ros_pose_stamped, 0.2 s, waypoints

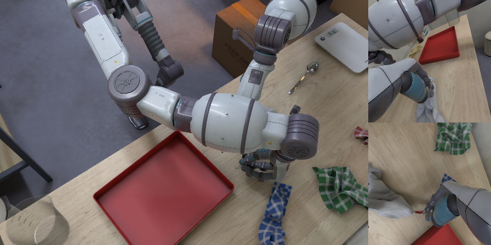R 875 -97 895, -60 -42 -67, 64 24 -73, 0, tips 20 47 153, 30 65 155, 6 59 149. L 727 3 934, 0 0 -100, -59 80 0, 0, tips 21 -51 152, 29 -66 154, 5 -63 154. Base. Camera 1069 -467 1790, -41 29 -87, 58 82 0
right_pose: {position: {x: 0.8752, y: -0.0971, z: 0.8952}, orientation: {x: -0.490, y: -0.773, z: 0.372, w: 0.155}}
right_gripper: {position: 0.0000}
right_thumb: {thumb_x: 0.0205, thumb_y: 0.0469, thumb_z: 0.1530}
right_index: {index_x: 0.0304, index_y: 0.0651, index_z: 0.1546}
right_middle: {middle_x: 0.0063, middle_y: 0.0590, middle_z: 0.1494}
left_pose: {position: {x: 0.7270, y: 0.0033, z: 0.9339}, orientation: {x: -0.313, y: 0.950, z: -0.001, w: 0.000}}
left_gripper: {position: 0.0000}
left_thumb: {thumb_x: 0.0213, thumb_y: -0.0507, thumb_z: 0.1523}
left_index: {index_x: 0.0290, index_y: -0.0663, index_z: 0.1539}
left_middle: {middle_x: 0.0051, middle_y: -0.0628, middle_z: 0.1539}
base: {forward: 0.0000, left: 0.0000, turn_left: 0.000}

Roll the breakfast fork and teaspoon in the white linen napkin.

right_pose: {position: {x: 0.8751, y: -0.0971, z: 0.8953}, orientation: {x: -0.489, y: -0.774, z: 0.372, w: 0.155}}
right_thumb: {thumb_x: 0.0185, thumb_y: 0.0539, thumb_z: 0.1505}
right_index: {index_x: 0.0299, index_y: 0.0621, index_z: 0.1536}
right_middle: {middle_x: 0.0068, middle_y: 0.0550, middle_z: 0.1474}
left_pose: {position: {x: 0.7269, y: 0.0034, z: 0.9339}, orientation: {x: -0.313, y: 0.950, z: -0.001, w: -0.001}}
left_thumb: {thumb_x: 0.0238, thumb_y: -0.0711, thumb_z: 0.1442}
left_index: {index_x: 0.0288, index_y: -0.0524, index_z: 0.1478}
left_middle: {middle_x: 0.0061, middle_y: -0.0552, middle_z: 0.1500}
